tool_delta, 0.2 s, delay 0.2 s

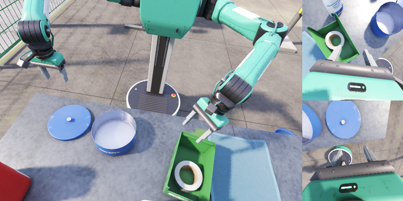R -359 535 521, 1 100 0, -99 1 13, 70. L 204 533 292, -41 88 -23, -51 -1 86, 70. Camera 755, 7 78 62, 100 -9 0

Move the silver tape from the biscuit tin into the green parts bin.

done
